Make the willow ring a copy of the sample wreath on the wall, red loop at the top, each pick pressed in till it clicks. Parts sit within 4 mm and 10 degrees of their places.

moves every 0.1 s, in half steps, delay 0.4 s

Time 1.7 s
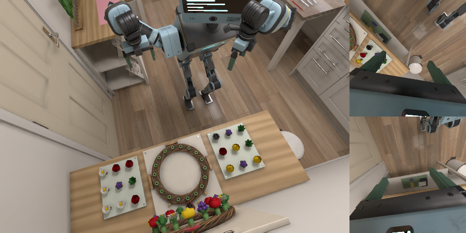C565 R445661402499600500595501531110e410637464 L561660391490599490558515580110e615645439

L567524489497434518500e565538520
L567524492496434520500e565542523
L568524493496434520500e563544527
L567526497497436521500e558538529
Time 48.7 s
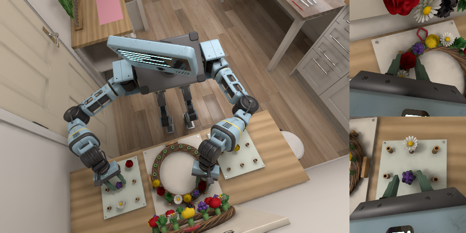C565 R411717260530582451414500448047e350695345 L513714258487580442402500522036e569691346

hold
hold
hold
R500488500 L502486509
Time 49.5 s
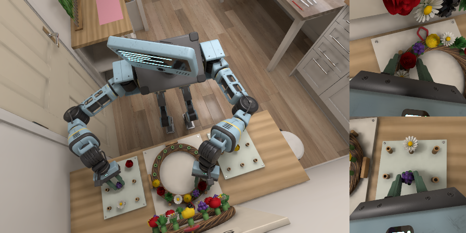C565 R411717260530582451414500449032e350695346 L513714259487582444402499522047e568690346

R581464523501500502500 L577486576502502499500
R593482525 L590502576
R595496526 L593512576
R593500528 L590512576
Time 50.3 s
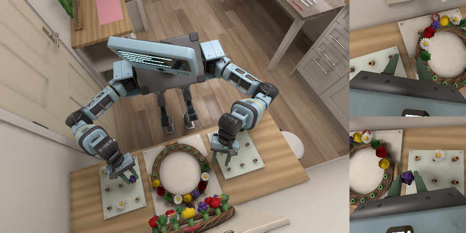C565 R435703267529582451414500449032e360688335 L537704285487581443403500523047e594688362

R525532507 L538522531
R507520502 L515516514
hold
hold
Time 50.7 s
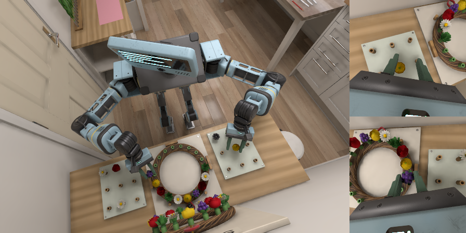C565 R454706272529582451414500449032e370687328 L555706300487581443403500523047e609692380

hold
R499508498 L503512500
R500516500 L503526500e502504506
R500522500 L501534502e504506510
R500524500 L500532500
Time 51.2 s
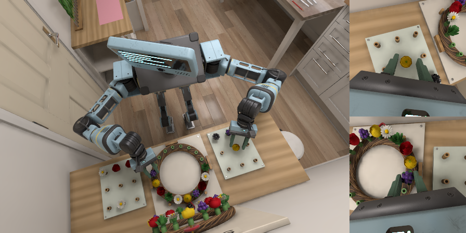C565 R455709272530582451414500449032e372689327 L558709303487582444403500523047e612693387

R500528500 L500526500
R500536500 L500520500
R500530500501500502500 L500510500
R500528500 L500506497503500500460
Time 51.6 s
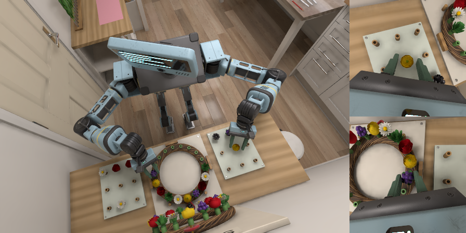C565 R455712272529582451414500449032e371690327 L558714303487582444403500523047e613694388

R500516500 L500502497503500500460
R500506500505500503515 L500500497500500500461
R501502502
hold
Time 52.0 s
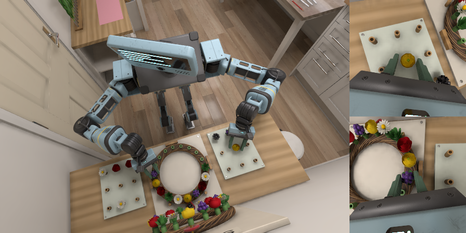C565 R455714272530580449414500449032e370692328 L558718304487582444403500523047e613696389

hold
hold
hold
hold
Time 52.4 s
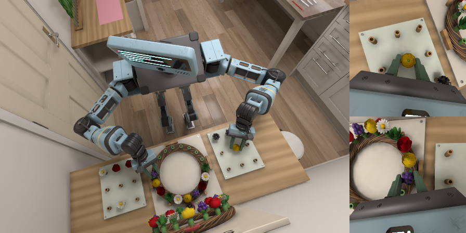C565 R455714272530581450414500449032e371691328 L558718303487582444403500523036e613696389

hold
R495486507 L500486500
R488472516 L499470498
R474450525 L489446496
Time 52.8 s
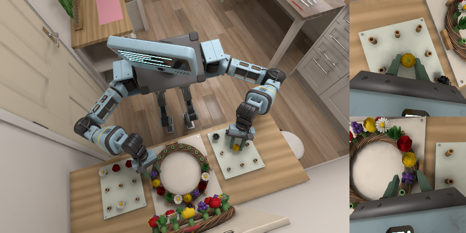C565 R455714272529582451414500449047e371691327 L558718303487582444403500523036e613696389

R459436526 L472434492
R435450496 L446444484
R417480456501502502500 L422466475e458476431
R414500429501504502500e473500521 L408484471e448474426
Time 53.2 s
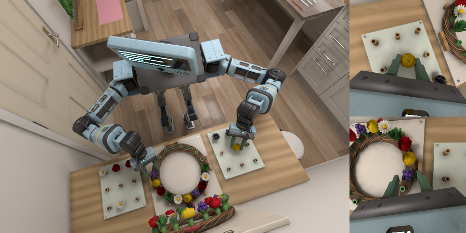C565 R454710275529582451414500449047e370690328 L558714303487582444403500523036e613695388

R421506418500506500500 L406494471
R429508413499506498500 L408498471
R437514406500506500500 L408502471
R443518404498506501500 L410512473
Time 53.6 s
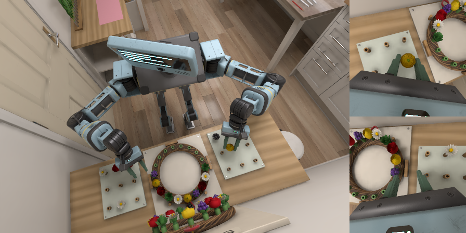C565 R439702271528582451414500450047e363687333 L545703299487582444403500523036e607690377

R451522410498506501500 L420522475497500500500
R465524432498506501500 L446528484
R480524459 L475530493
R493516482 L493520498
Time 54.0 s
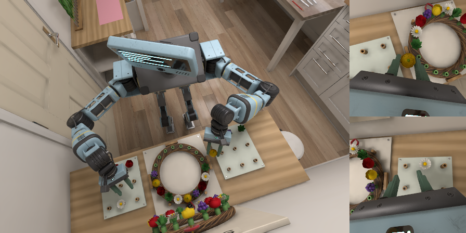C565 R424704252527583450412500453047e362688334 L525703293487582444403500523036e594687362

hold
hold
hold
R500512500499502498500 L501508502
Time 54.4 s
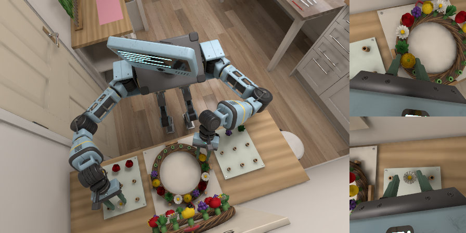C565 R417709240525583449410500456047e367690330 L515709290487582444403500522036e586689355

R500526500 L501514502
R500534500 L500520500
R500532500 L500522500
R500526500 L500530500
R500518500 L500534500e501510502
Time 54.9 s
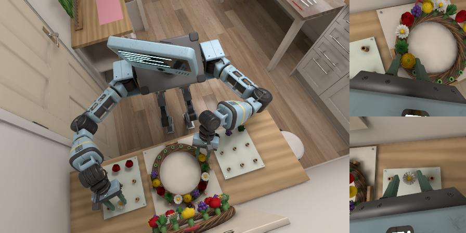C565 R417710240525582449410500456047e366691330 L515710290487581444403500523036e586689355

L500530500
R500506500500500500460 L500526500
R500502497500500500460 L500516500
R500502497500500500461 L500504500507500499511
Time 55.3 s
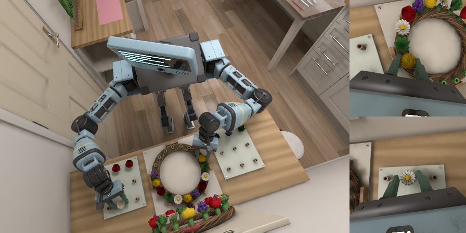C565 R417717240525582448410500456047e365694331 L515714290487581443403500523036e587692356

L500502500
L500500500
hold
hold
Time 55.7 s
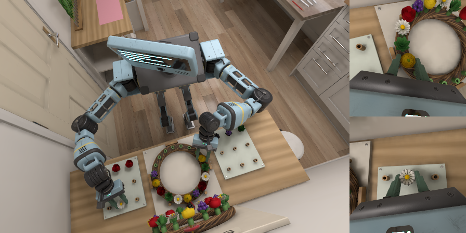C565 R417718240525582448410500457036e365694331 L515714290486580442403500523036e587692356

hold
hold
hold
R502484499 L501490507
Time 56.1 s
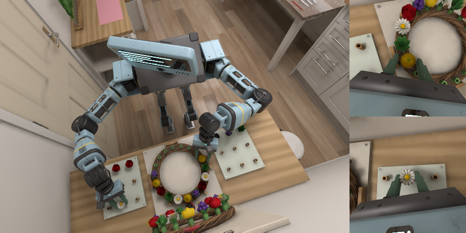C565 R417718240525582448410500457035e365694331 L515714290487582444403499522047e587691356

R503462503 L504476517
R514436519 L509456532
R531426542 L517444544502498499500
R549444569e488472511 L539454554503494497500
R565474589 L560478559507492499500
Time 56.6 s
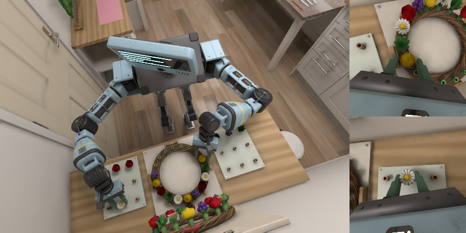C565 R417716240525582448410500456035e365694331 L515713291487582444403499523047e587691356

R571494600502500499500 L574498560510488499500
R572500601 L578508556511484498500
R572502601 L580512555514482498500
R574502600 L578514556514482498500e546498558
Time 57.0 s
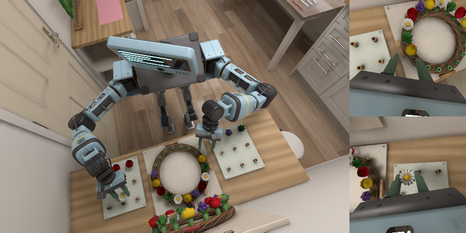C565 R425703251525581447410499457035e364688332 L521703301489582445402500520047e591686360

R577510592e525488483 L578516556514482498500
R577520576 L573516553513484499500
R558530537 L554520538510488499500
R535534501 L533520522507490499500
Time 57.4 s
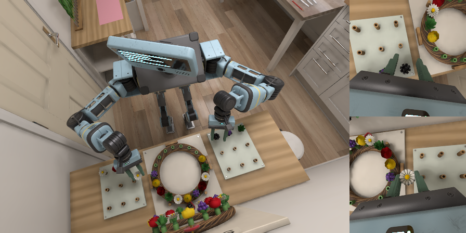C565 R441703272525581447410500457035e363688333 L538705313495587451400500509047e602686371

R515524490 L514512509
hold
L501500502502500499500
L500500500
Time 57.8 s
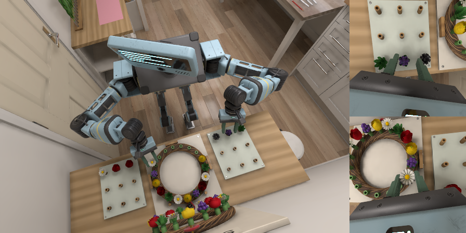C565 R455707284525581448410500457035e369687329 L551709323501590457400500498047e611687383

hold
L500502500
R500506500 L501512502
R500512500 L501524502
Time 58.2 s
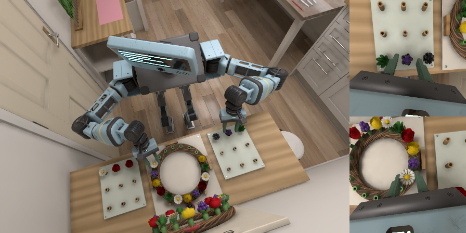C565 R456709283525581448410500457035e370688328 L552709324502591459400501496047e611688385

R500518500 L500532500501500502500
R500522500 L500532500
R500530500 L498526501
R500534500 L498518501
